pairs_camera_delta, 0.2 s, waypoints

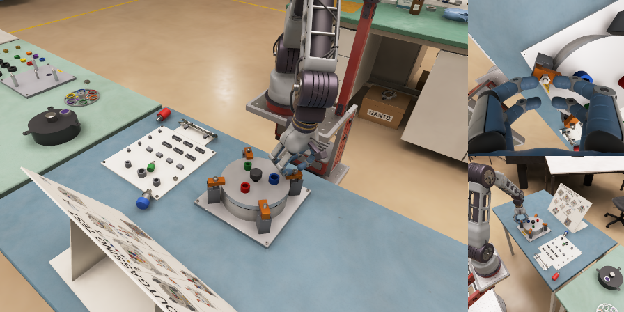R 152 30 862, -9 68 73, -87 30 -39, 19, tips 18 -18 131, 18 18 131, -18 16 131, -18 -16 131. Base. Camera 665, 2 -77 -64

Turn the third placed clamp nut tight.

position x=-7 y=+4 z=-5 rotation rx=+0.7 ry=-21.8 rz=-18.3 grip=-1 thumb thumb_x=+0 thumb_y=+0 thumb_z=+0 index index_x=+0 index_y=+0 index_z=+0 middle middle_x=+0 middle_y=+1 middle_z=+0 ring ring_x=+0 ring_y=+0 ring_z=+0 | base forward=+0 left=+0 turn_left=+0.0
